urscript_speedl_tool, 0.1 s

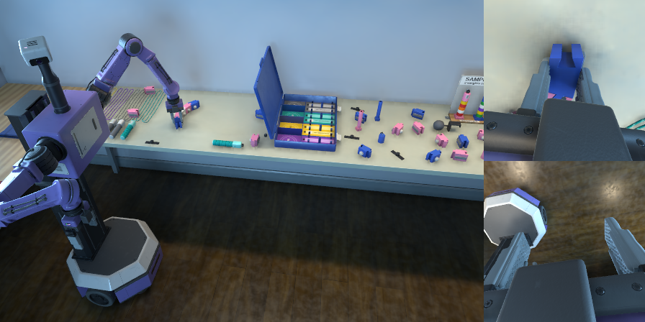R -597 1048 873, 0 100 0, -18 0 -98, 94. L -434 1254 1865, 0 100 0, -97 0 -22, 34. Base. Camera 1298, -3 65 76, 100 5 0

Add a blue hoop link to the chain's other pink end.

speedl(in_tool([0.000, 0.000, 0.000, 0.00, 0.00, 0.00]), a=5) # right
rq_move(0) # right
speedl(in_tool([0.000, 0.000, 0.000, 0.00, 0.00, 0.00]), a=5) # left
rq_move(121) # left
set_base([0.000, 0.000, 0.00])
